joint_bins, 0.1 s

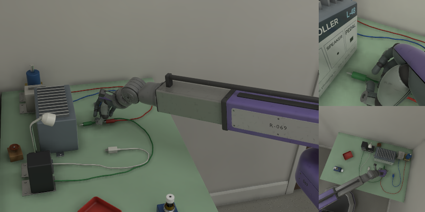R joints 49 80 195 -10 -37 58, 595 -610 23, 49 2 -87, -2 -100 -3, 2, tips 18 33 104, 18 63 105, 7 36 87, -9 31 78, -18 32 70. Torso joints 663. Base. Camera 831 655 961, -29 -77 -56, -95 32 5

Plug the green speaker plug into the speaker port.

127 129 133 124 125 127 4 128 128 128 128 128 128 128 128 128 128 128 128 128 128 128 128 128 128 128
